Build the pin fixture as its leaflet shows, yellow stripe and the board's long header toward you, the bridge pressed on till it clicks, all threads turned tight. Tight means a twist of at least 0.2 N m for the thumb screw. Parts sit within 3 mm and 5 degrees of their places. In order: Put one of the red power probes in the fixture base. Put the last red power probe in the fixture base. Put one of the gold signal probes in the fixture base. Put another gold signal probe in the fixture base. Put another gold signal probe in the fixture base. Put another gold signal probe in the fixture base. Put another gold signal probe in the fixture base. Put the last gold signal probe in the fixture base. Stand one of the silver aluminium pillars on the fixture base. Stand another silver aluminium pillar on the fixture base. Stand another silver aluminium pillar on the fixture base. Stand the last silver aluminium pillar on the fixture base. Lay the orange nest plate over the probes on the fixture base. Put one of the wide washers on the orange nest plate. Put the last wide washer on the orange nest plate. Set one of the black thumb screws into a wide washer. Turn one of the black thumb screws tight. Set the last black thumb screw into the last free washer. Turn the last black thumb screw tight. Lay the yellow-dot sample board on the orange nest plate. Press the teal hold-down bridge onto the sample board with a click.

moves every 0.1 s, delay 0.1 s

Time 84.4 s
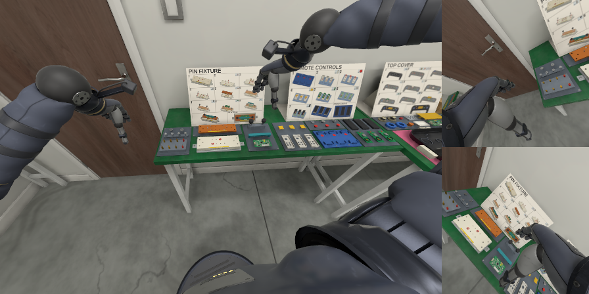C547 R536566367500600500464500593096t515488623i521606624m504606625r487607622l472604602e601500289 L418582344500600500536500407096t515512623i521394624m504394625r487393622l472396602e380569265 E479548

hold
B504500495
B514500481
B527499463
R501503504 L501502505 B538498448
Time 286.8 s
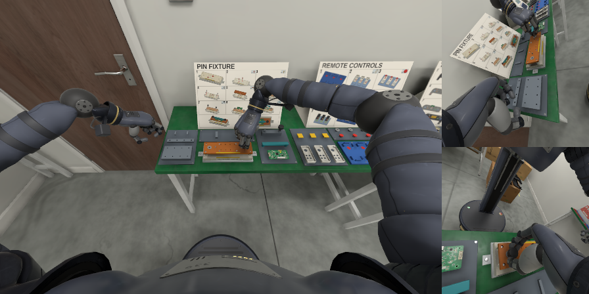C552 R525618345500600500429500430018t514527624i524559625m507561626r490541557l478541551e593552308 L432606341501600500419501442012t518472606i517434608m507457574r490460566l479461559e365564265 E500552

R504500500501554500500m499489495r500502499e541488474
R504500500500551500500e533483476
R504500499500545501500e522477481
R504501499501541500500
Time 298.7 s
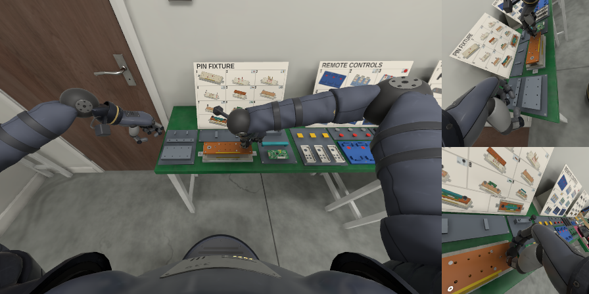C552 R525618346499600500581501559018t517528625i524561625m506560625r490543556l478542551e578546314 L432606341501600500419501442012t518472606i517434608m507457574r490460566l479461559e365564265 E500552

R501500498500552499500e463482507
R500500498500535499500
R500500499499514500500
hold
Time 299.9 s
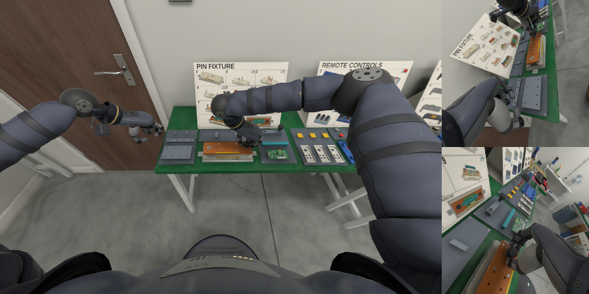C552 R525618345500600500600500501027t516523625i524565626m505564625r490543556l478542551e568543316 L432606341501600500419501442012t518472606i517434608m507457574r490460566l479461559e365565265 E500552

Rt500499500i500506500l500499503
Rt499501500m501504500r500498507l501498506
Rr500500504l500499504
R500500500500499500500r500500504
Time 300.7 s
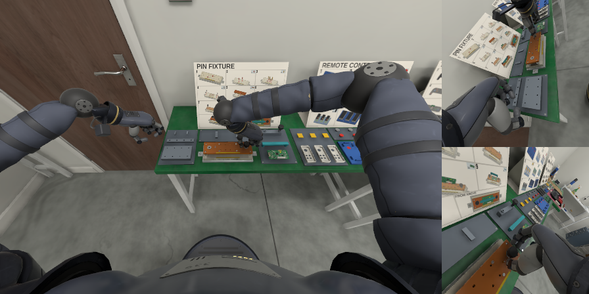C552 R525618346500600500588500547032t515523625i524570626m506569625r490541565l478540558e573538315 L432606341501600500419501442012t518472606i517434608m507457574r490460566l479461559e365565265 E500552

R500500499500447500500r500499501e534485487
R500500500500447500500
R500500500500447500500l501500501e540490481
R501500499500447500500
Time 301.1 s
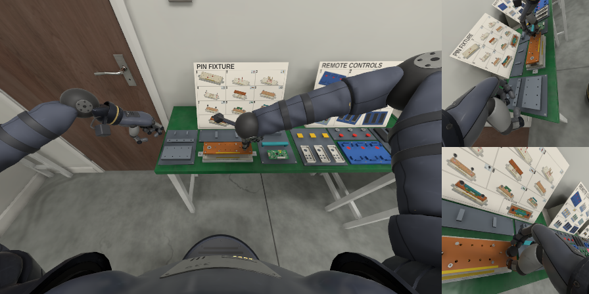C552 R525619345500600499528500596032t515523625i524570626m506569625r490540566l478539559e588533308 L432606341501600500419501442012t518472606i517434608m507457574r490460566l479461559e365565265 E500552

R501499499500447501500e541494475
R501500500500447501500
R501500501500453501500e520489482
R500500501500460501500
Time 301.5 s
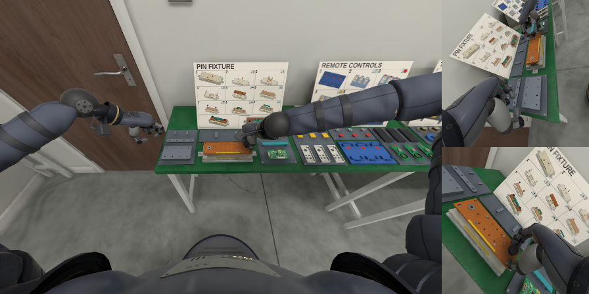C552 R525619345501600499454501589032t515523625i524570626m506569625r490540566l479539560e601530299 L432606341500600500419501442012t518472606i517434608m507457574r490460566l479461559e365565265 E500552

R500499500500464501500
R500499500500472501500
R501498502500482500500e481477502
R500499502501487500500
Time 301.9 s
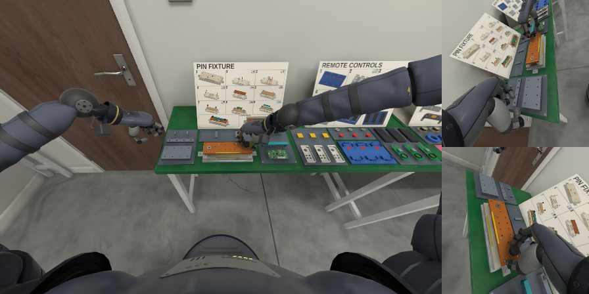C552 R525618345501600499422501562032t515523625i524570626m506570625r490540566l479539560e596519298 L432606341501600500419501442012t518472606i517434608m507457574r490460566l479461559e365565265 E500552

R500500501501487500500
R501501500500487500500
R501500500499487500500
R500500500500487500500
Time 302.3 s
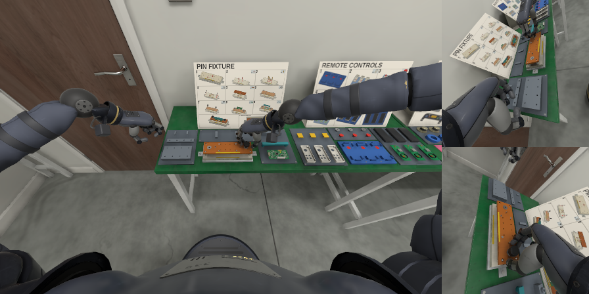C552 R525618345501600500411501546032t515523625i524570626m506570625r490540566l479539560e603529298 L432606341500600500419501442012t518472606i517434608m507457574r490460566l479461559e365565265 E500552

R500500500500487500500
R500500500500482500500
R501500500500472500500
R501500500500464501500
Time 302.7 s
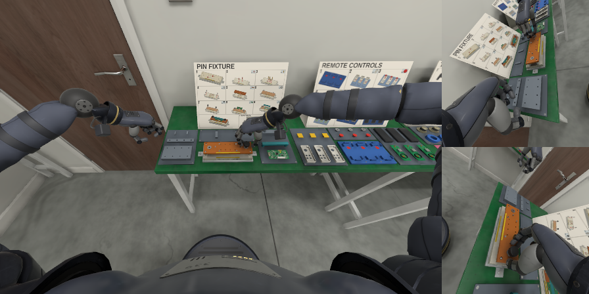C552 R525618345501600500402501519032t515523625i524570626m506570625r490540566l479539560e607541298 L432606341501600500419501442012t518472606i517434608m507457574r490460566l479461559e365565265 E500552

R500500500500457501500e485525515
R499500500500451500500
R499500500500447500500
R500501500500446499500e458510525
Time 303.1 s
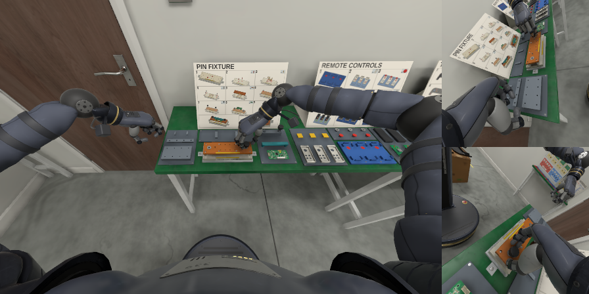C552 R525619345499600500418499443032t515523625i524570626m506570625r490540566l479539560e597551306 L432606341500600500419501442012t518472606i517434608m507457574r490460566l479461559e365565265 E500552

R500501500500446499500
R500500501500446499500e452500521
R500500500500446499500
R500500501501446499500e458497513
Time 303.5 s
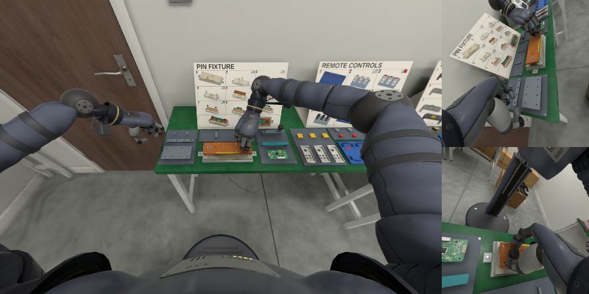C552 R525618345499600499474499403032t515523625i524570626m506570625r490540566l479539560e578552314 L432606341500600500419501442012t518472606i517434608m507457574r490460566l479461559e365565265 E500552

R500501501501447499500
R500500501501447498500e470490505
R501500500501446498500
R501499501502446499500
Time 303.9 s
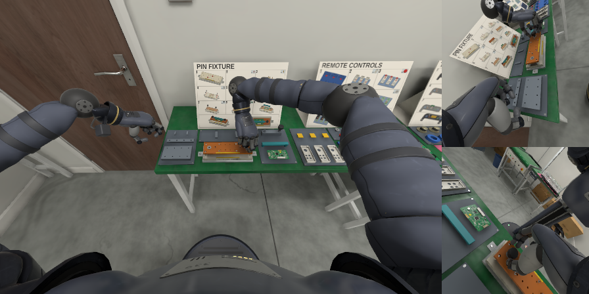C552 R525619345499600499551500414032t515523625i524570626m506570625r490540566l479539560e566550317 L432606341500600500419501442012t518472606i517434608m507457574r490460566l479461559e365565265 E500552

R500499501501462499500e493489500
R500499501501484499500
hold
Rt500503500i500497500m500499500
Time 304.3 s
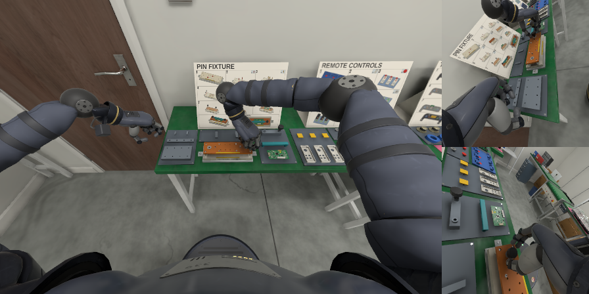C552 R525618346500600500577500436032t515523625i524570626m506570625r490540566l479539560e564547317 L432606341501600500419501442012t518472606i517434608m507457574r490460566l479461559e365565265 E500552

R501500500500500500500t500506500i500494500m500495500
Rt500506500i500494500
Rt500501500i500494500m500495500
Ri500494500m500495500
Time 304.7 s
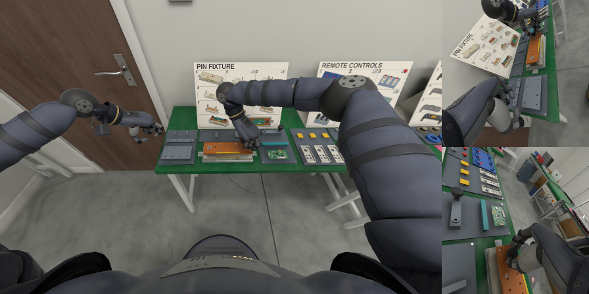C552 R525618346500600500577500436023t515526625i524563626m506564625r490540566l479539560e564547317 L432606341501600500419501442012t518472606i517434608m507457574r490460566l479461559e365565265 E500552

Ri500494500m500495500
Ri500494499m500495500
Rt500503499i500498499m500499500
Rt501509498i499497499m500499499l500500499
Rt501513497i499496498m500497498r500500497l500500497
Rt501515497i498494498m499495498
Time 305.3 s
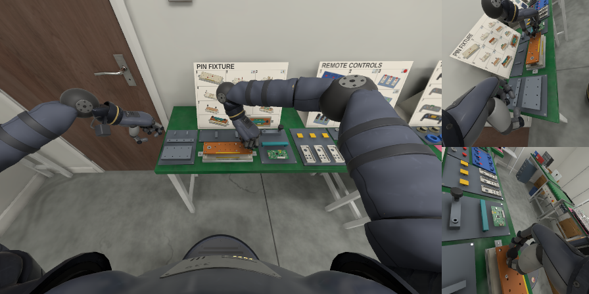C552 R525618346500600500577500436020t515526625i524559626m507561625r490540566l479540559e564547317 L432606341501600500419501442012t518472606i517434608m507457574r490460566l479461559e365565265 E500552

R500500500500516500500i498493498r500500497
R500500499500537500500r500500497l501501498
R501500499500550500500l501501498e512509498
R501500500500553500500r500500497l500501498
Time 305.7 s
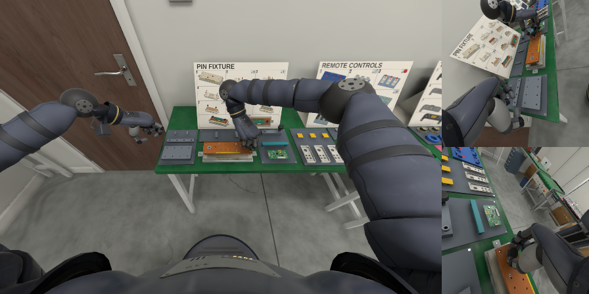C552 R525618345500600500541500409018t514527625i524559626m506561625r490540561l479540555e567550317 L432606341501600500419501442012t518472606i517434608m507457574r490460566l479461559e365565265 E500552

R501500500500553500500
R501500500500553501500t503513497r500501497l500500498e535504492
R501500500500554501500
R501500500500554500500m500494497r500501498l500501498e545498485
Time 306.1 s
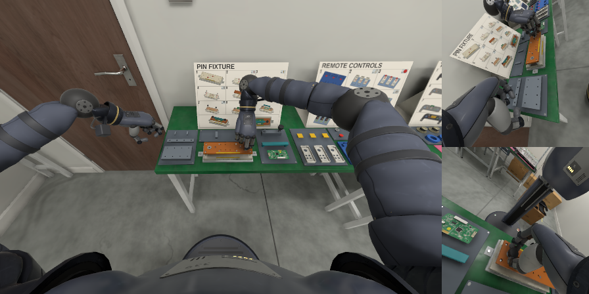C552 R525619345500600500473500404018t513528625i524560626m506562626r490541559l479541553e580552314 L432606341501600500419501442012t518472606i517434608m507457574r490460566l479461559e365565265 E500552

R502501500501554500500
R502500500501553500500t504512497m500493497r499501498l500501498e547494477 Le500500500
R503500500501553501500
R503501500501554501500e540486473
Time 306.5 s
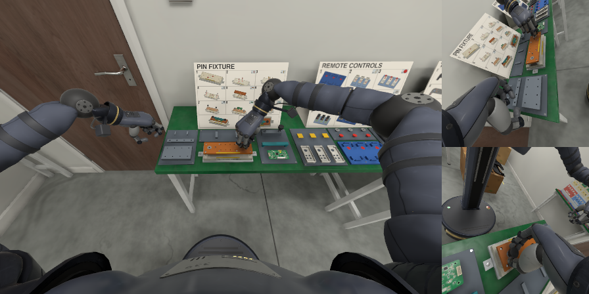C552 R525619345501600500412501452018t513528625i524560626m506562625r490542556l478542551e599550305 L432606341501600500419501442012t518472606i517434608m507457574r490460566l479461559e365565265 E500552

R503500500501549501500
R503500500501543500500e517475484
R503501500500539500500t503510498i499491497r500501500
R503501499501531500500
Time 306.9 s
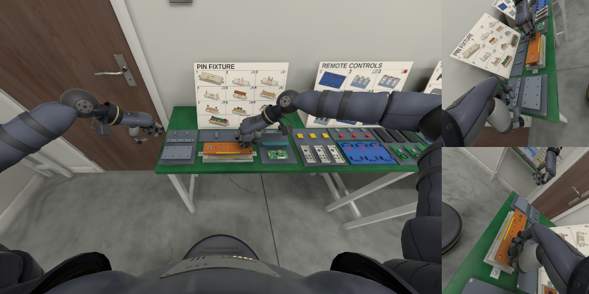C552 R525618346500600499402500520018t514529624i524561626m506563626r490542556l478542551e607540298 L432606341501600500419501442012t518472606i517434608m507457574r490460566l479461559e365565265 E500552

R503500499501523500500e492466498
R503501499500519499500
R503501498500519499500e486471501
R503501497500518499500e493486500
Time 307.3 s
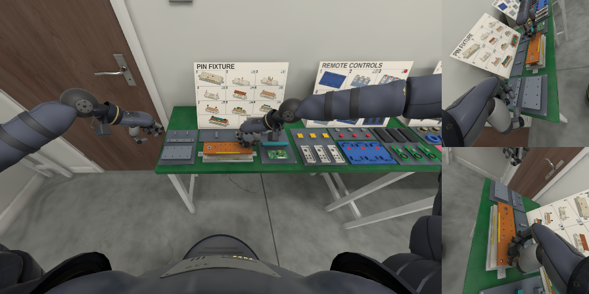C552 R525619346500600499415500553018t515529625i525561626m506563626r490542556l478542551e602527298 L432606341501600500419501442012t518472606i517434608m507457574r490460566l479461559e365565265 E500552

R502501497500520499500e507508498
R502501497500527499500e516531498
R502501498501534499500e515542500
R503501498501539499500i497490496m500491496r500501500
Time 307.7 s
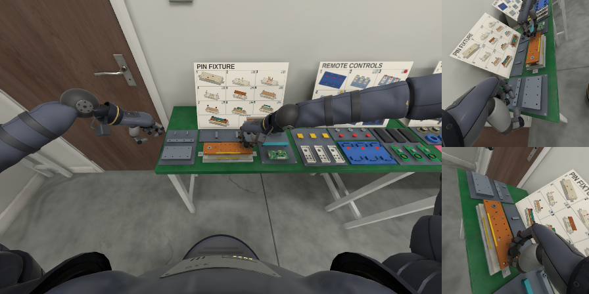C552 R525619345500600499440501580018t514530624i525561626m506563626r490542556l478542551e606537297 L432607341501600500419501442012t518472606i517434608m507457574r490460566l479461559e365565265 E500552

R502501498501545499500
R502501498500551499500i497490497
R502500498500553499500e465508525
R502500498500554499500
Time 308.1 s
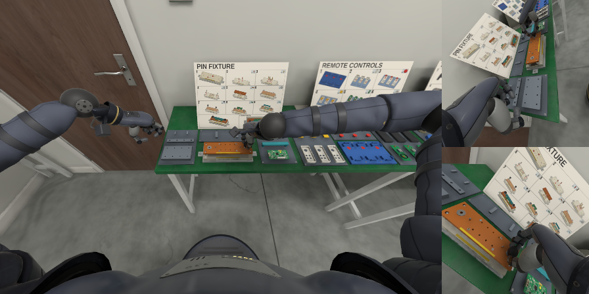C552 R525619346499600499505501600018t516530625i524562626m506562625r490543556l478542551e597543305 L432606341501600500419501442012t518472606i517434608m507457574r490460566l479461559e365565265 E500552

R501501498500554499500e454504524
R501501498500553498500e456502520
R502500498499553498500
R501500498499553499500e463503512
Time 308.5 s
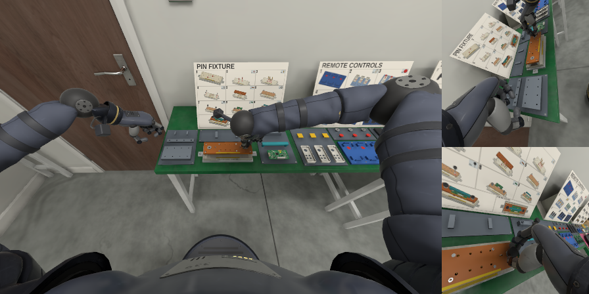C552 R525618346499600500581501559018t515528625i524561626m506561625r490543556l478542551e580546314 L432606341501600500419501442012t518472606i517434608m507457574r490460566l479461559e365565265 E500552

R501501497499553499500e460484509
R501500497499545499500e466483506
R500500497499525499500t503512497m500494498
R500500499500508499500
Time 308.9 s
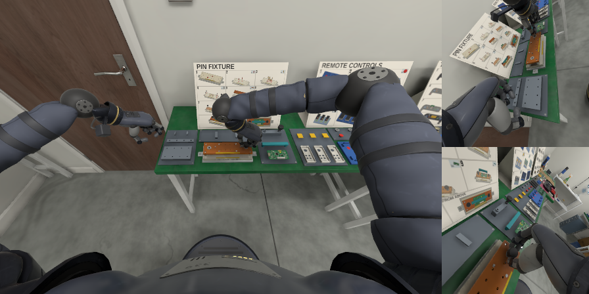C552 R525619346499600500600501503018t513528625i524560626m506560624r490543556l478542551e568542316 L432606341500600500419501442012t518472606i517434608m507457574r490460566l479461559e365565265 E500552

hold
Rt506512497m500495498
Rt504507498i499494498m500497499
Rt501501500i500499500m500499500
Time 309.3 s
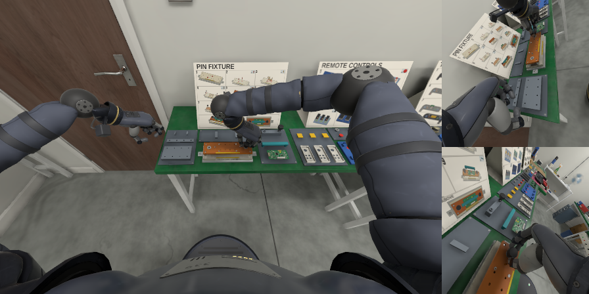C552 R525619346500600501600500500018t512527625i524560626m507560625r490543556l478542551e567542316 L432606341501600500419501442012t518472606i517434608m507457574r490460566l479461559e365565265 E500552

Rt500499500i500501500m500501500
Rt500498500i499503500m500503500
Rt500497500i499504500m500504500
Rt500495500i500508499m500507500r500499501l500499501
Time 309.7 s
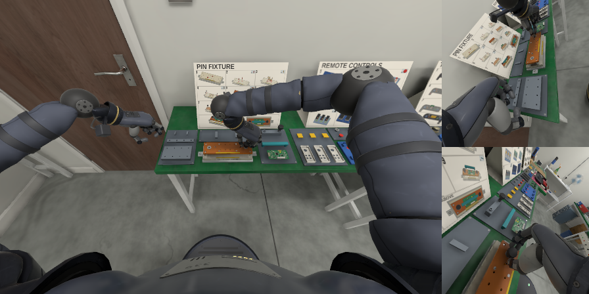C552 R525619346500600500600500500024t512525625i524563626m507563625r490543556l478542551e567542316 L432606341501600500419501442012t518472606i517434608m507457574r490460566l479461559e365565265 E500552

Rt502497500i500508499m500506500r500500503
Rt502500500i500505500r500499504l501498505
Rt502501500i500501500r500499503l501499503
Rr500498506l501499506
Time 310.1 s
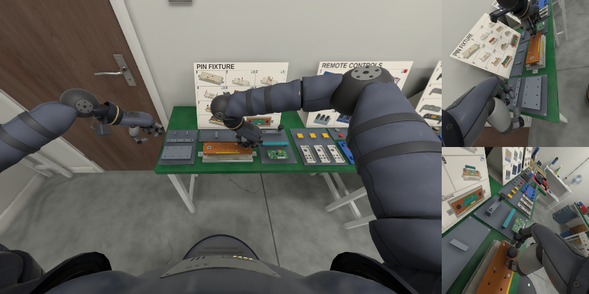C552 R525619346500600500600500501032t514523625i524570626m507569625r490542560l479540555e567542316 L432606341500600500419501442012t518472606i517434608m507457574r490460566l479461559e365565265 E500552

R500500500500493500500t501501500
R500500500500477500500r500499504l500499504
R501500499500464500500r500500502e515486495
R501499499500459500500l500500501
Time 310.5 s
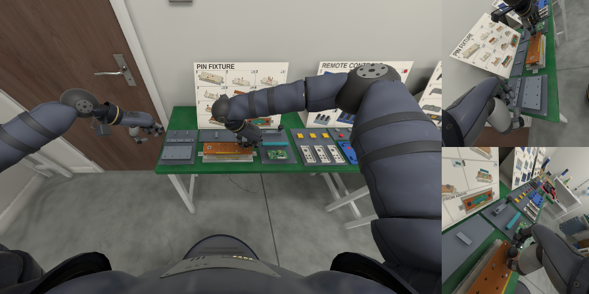C552 R525619345500600500595500530031t515524625i524570625m507569625r490540565l479539559e570539315 L432606341501600500419501442012t518472606i517434608m507457574r490460566l479461559e365565265 E500552

R500499500500458500500r500500501
R500500500500459500500e525488491
R500500499500459500500
R500499499500458500500e531490487
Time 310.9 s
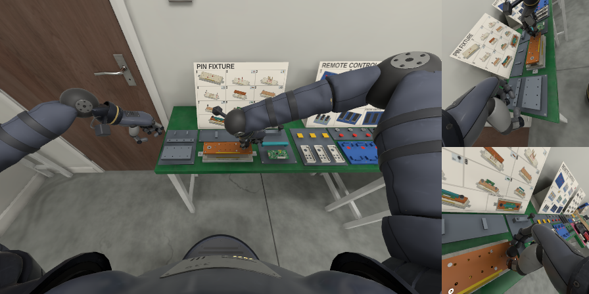C552 R525619345500600500559500580031t515524625i524570625m507569625r490540566l479539560e580534312 L432606341501600500419501442012t518472606i517434608m507457574r490460566l479461559e365565265 E500552

R501500500500458501500
R501500500500459501500e533495483
R501500499500459500500
R500500500500458500500e536506480
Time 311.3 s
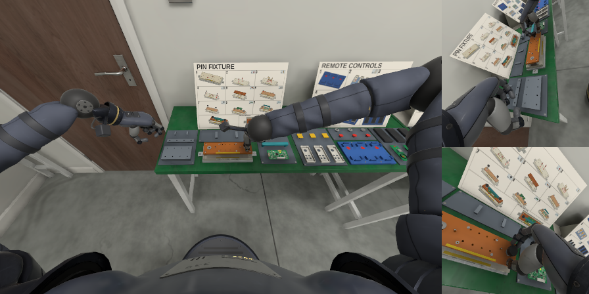C552 R525619345501600500501500600031t515524625i524570625m507569625r490540566l479539560e594532305 L432606341501600500419501442012t518472606i517434608m507457574r490460566l479461559e365565265 E500552

R500500500500458501500e534513480
R501500500500459501500e527508482
R501500500502459498500e518503487
R499500500507458492500e511508493
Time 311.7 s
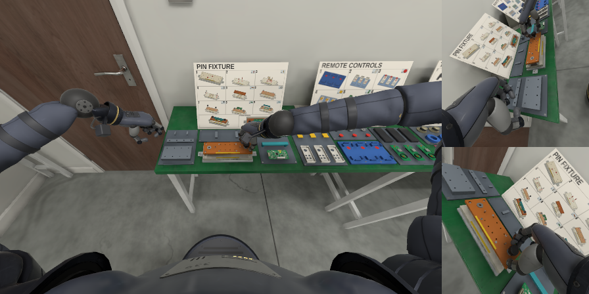C552 R525619345502600501442500581031t515524625i524570625m507569625r490540566l479539560e605535298 L432606341500600500419501442012t518472606i517434608m507457574r490460566l479461559e365565265 E500552

R498500498513458488500
R500500497517459489500e506503495
R501500496518460491500e511508492
R502502496518463494500e510504492
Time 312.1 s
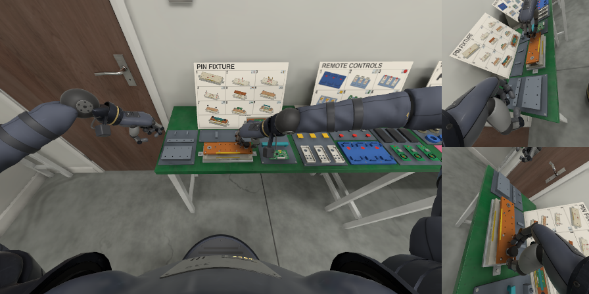C552 R525619345508594532403500526031t515524625i524570625m507569625r490540566l479539560e609537295 L432606341501600500419501442012t518472606i517434608m507457574r490460566l479461559e365565265 E500552

R502502497517465497500
R502502498513472499500
R502500499510480500500e497486498
R501500500508485501500
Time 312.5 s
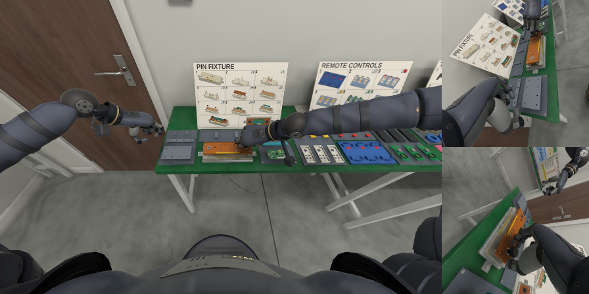C552 R525619345495587548400499491031t515524625i524570625m507569625r490540566l479539560e609531294 L432606341501600500419501442012t518472606i517434608m507457574r490460566l479461559e365565265 E500552

R502501499508486501500
R503502499507485501500
R503502499508484501500e523548483
R502501499509480503500e519554481 Le500499500
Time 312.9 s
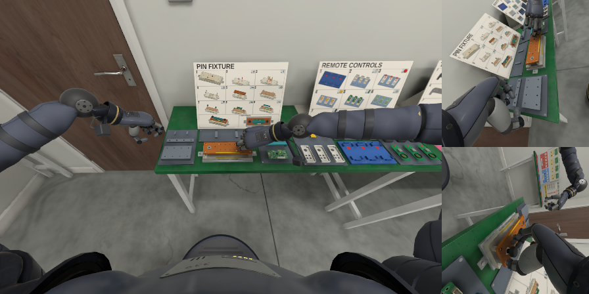C552 R525619345482581555405500470031t515524625i524570625m507569625r490540566l479539560e617547288 L432606341500600500419501442012t518472606i517434608m507457574r490460566l479461559e365565265 E500552

R503501499511476505500e513555481
R504501500512475506500e507547484
R503501501508483505500e502529491
Rt500503500i500497500m500498501
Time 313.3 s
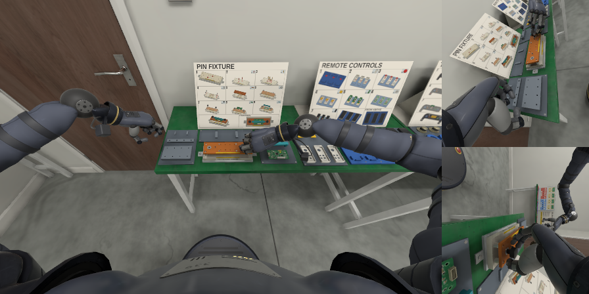C552 R526619344458571557419499441031t515524625i524570625m507569625r490540566l479539560e620566282 L432606341500600500419501442012t518472606i517434608m507457574r490460566l479461559e365565265 E500552

R499499501501498500500t500506500i500495500m500496501
R499499500i500495500m500495500
Rt500505500i500495500m500494500
Rt500502500i500495500m500499500
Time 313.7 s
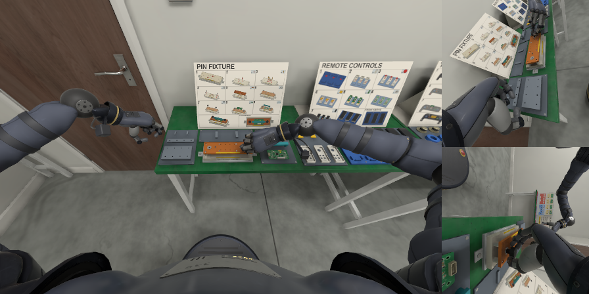C552 R526619344458571557420500440022t515528625i524565626m507565626r490540566l479539560e621566282 L432606341501600500419501442012t518472606i517434608m507457574r490460566l479461559e365565265 E500552

Rt501500500i500497500
Rt501512496i499495498m499493497r500500499l500500499
Rt503524491i498490496m499487494r500500497l501500497
Rt503527490i498488496m499486494
Rt503525491i498488496r500500497l501501497
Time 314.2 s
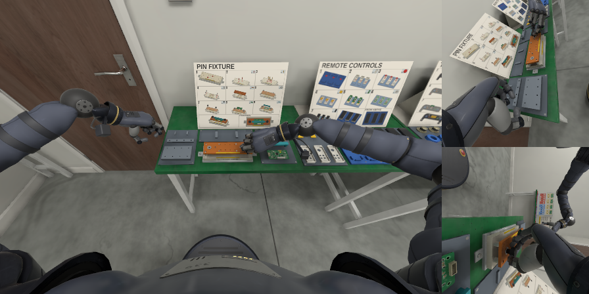C552 R526619344458571557420500440018t515531624i524563625m506565625r490540564l479539557e620566282 L432606341500600500419501442012t518472606i517434608m507457574r490460566l479461559e365565265 E500552

Rr500500497l501500497
Rl500500498
Rt502524491r500500497l500500498
R500500500500501501500
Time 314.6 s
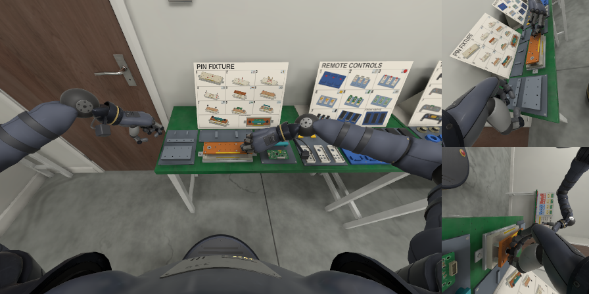C552 R526619344458571557420500441017t515531624i524562625m506564625r490540560l479540554e620566282 L432606341500600500419501442012t518472606i517434608m507457574r490460566l479461559e365565265 E500552

R499500500500507500500r500501497l500501498
R498500499500514499500
R498500499500518500500
R498500500500519500500t504528489i498487496m500485494r499501498l500501498
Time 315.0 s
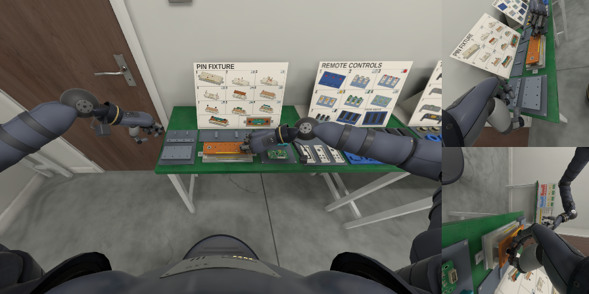C552 R525620344469571563411500455017t513531624i524562625m506564625r490541558l479540553e622563281 L432606341500600500419501442012t518472606i517434608m507457574r490460566l479461559e365565265 E500552

R499500500501517500500t506531487i497486495m499483493
R499500500500515501500t507534484i497485494m499481492
R499500500500513501500r500502499
R498500500500515500500
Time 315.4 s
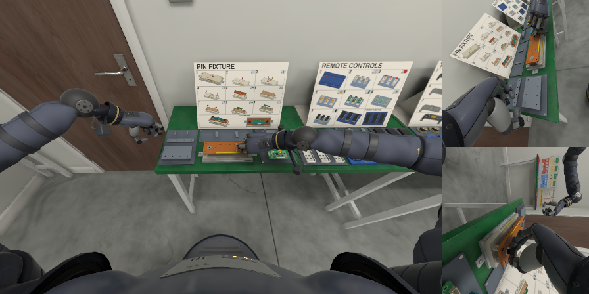C552 R525620344483571568403500476017t513531624i524561625m506564625r490542556l478541551e622559282 L432606341501600500419501442012t518472606i517434608m507457574r490460566l479461559e365565265 E500552

R498500501500518500500m499482492
R498499501500520500500
R499499502500521500500
R499499502501521500500
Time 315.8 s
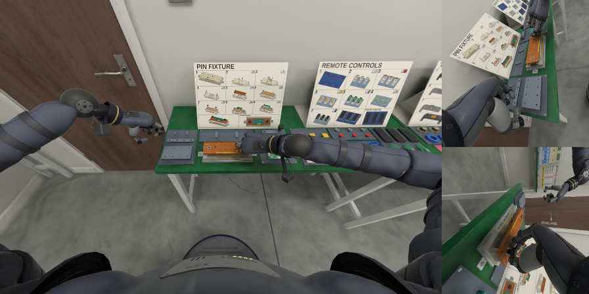C552 R525620344504571570400500506016t512531624i524561624m506564625r490543556l478541551e620571280 L432606341501600500419501442012t518472606i517434608m507457574r490460566l479461559e365565265 E500552

R499499502501521500500
R499499503501521500500
R500499503501521499500
R500499503500521499500t509535484
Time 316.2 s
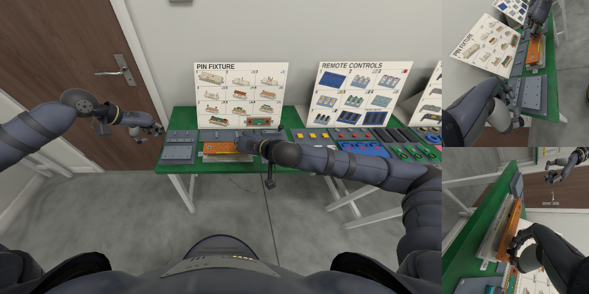C552 R524620344522571567405500532016t513532624i524561624m507564625r490543556l478541551e614581284 L432606341501600500419501442012t518472606i517434608m507457574r490460566l479461559e365565265 E500552

R500499504500521499500
R501500505501521499500
R502500505501521499500
R502500506500521499500t506531485m498480491
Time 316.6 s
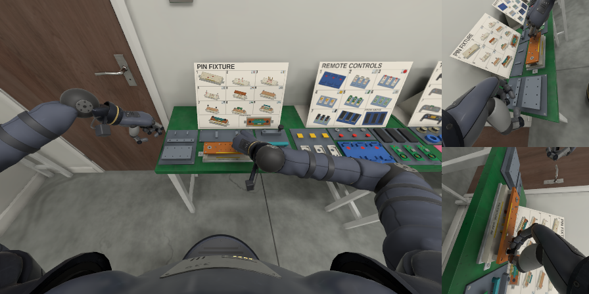C552 R523619343540571558418500557009t517537623i523556623m507565625r490543556l478541551e604589291 L432606342501600501419501442012t518472606i517434608m507457574r490460566l479461559e366565266 E500552

R504500508500521499500t503529486i498490496m498476489
R505500508501516499500t501526487
hold
Rt502529486i499491497m499480492
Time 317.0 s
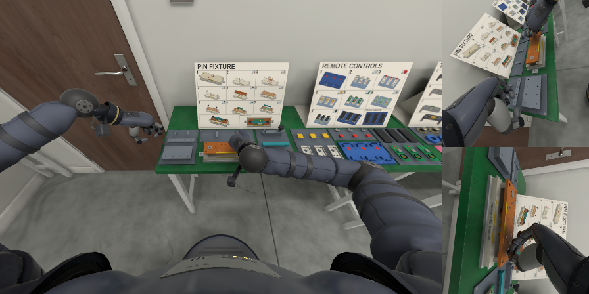C552 R523619343551571548431500573006t518538623i522553622m506564625r490543556l478541551e595593295 L433606342501600500419501442012t518472606i517434608m507457574r490460566l479461559e366565265 E500552

R509500506501502499500
hold
hold
Rt501520491i499495498m501485494
Rt500506498i499499500m501495499
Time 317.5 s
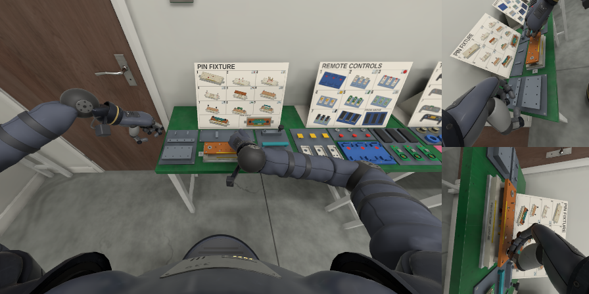C552 R523619343551571548432500573005t519539623i523551622m506565626r490543556l478541551e595593295 L432606342501600501419501442012t518472606i517434608m507457574r490460566l479461559e366565266 E500552

Rt500499500i500501500m500501500
Rt499497500i500503500m499502500
Rt499496500i500504500m499503500
Rt499494501i500506501m499503500
Rt497486501i501516503m500508499r500499502l501498503
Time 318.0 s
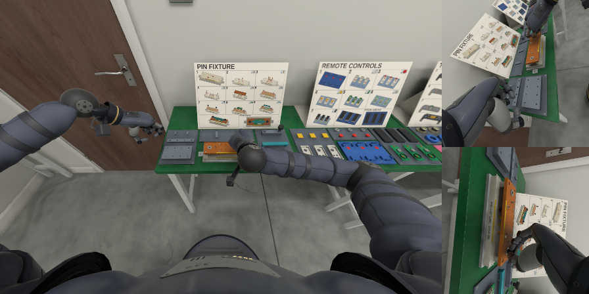C552 R523619343551571548432500573012t518535623i524553621m505570626r490543556l478541551e595593295 L432606342501600501419501442012t518472606i517434608m507457574r490460566l479461559e366565266 E500552

Rt497487501i501521504r500498506l500498505
Rt498491501i501524504m501503499r500498504l500499504
Ri501526505m501497500r500498506l500500502
R502503502499497500500i498510501m501496500r500499505l501500502
